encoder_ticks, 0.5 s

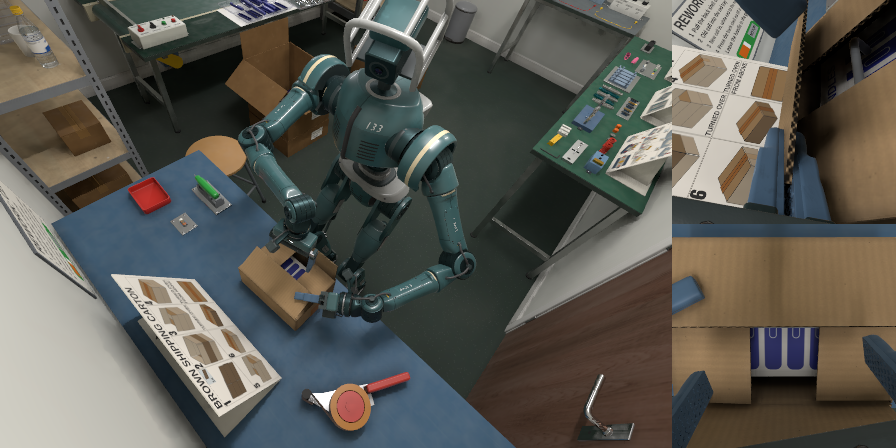R joints 79 -6 -77 74 -113 97 58, 463 113 188, 15 1 -99, 31 -95 4, 110. L joints 10 48 -22 97 -60 39 -144, 503 200 129, 53 -82 -22, -44 -4 -90, 3. Torso joints 429. Base. Camera 748 452 1019, -46 -33 -82, -71 70 11
2941,1974,1167,2890,758,3157,2711,110,2164,2597,1798,3146,1370,2489,406,3,429,0,0,2048

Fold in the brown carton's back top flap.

2997,1966,1139,3035,717,3147,2643,110,2161,2596,1800,3146,1372,2490,402,0,429,0,0,2048
